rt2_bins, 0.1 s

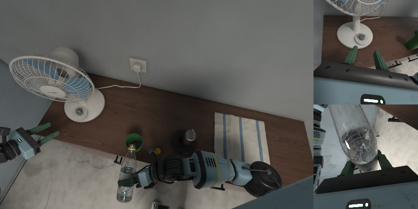R 243 329 80, -37 79 -49, 41 -33 -85, 60. L 354 689 118, 79 -34 -51, -41 -91 -2, 48. Camera 270 248 745, 44 5 -89, 22 -97 6

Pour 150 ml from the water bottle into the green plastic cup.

0 131 113 132 130 114 128 138 128 128 128 128 128 128 143
